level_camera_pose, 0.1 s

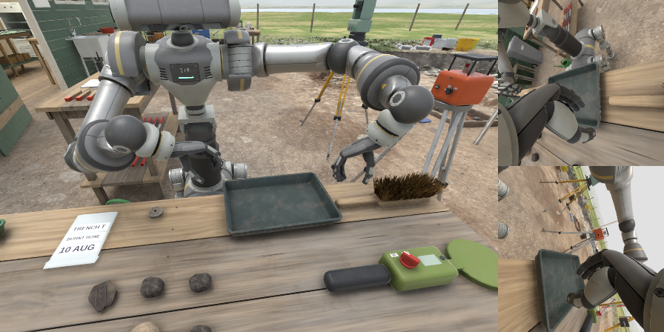R -105 342 444, 47 87 -16, 66 -22 72, 35, tips 13 16 104, 18 63 105, 4 63 105, -10 65 102, -23 66 92. L 265 352 437, 7 95 -32, 75 -26 -60, 40, tips 13 -14 104, 17 -66 105, 4 -68 105, -10 -69 102, -23 -70 92. Camera 1348, 0 58 81, 100 0 0
R474585361547587484566478572035t500500500i500500500m500500500r500500500l500500500 L566588359507595468575474440040t500500500i500500500m500500500r500500500l500500500

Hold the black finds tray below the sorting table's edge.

R477587361544589489573471562035i500501500 L569590362510596473565473429043t500504500i500497500m500499500
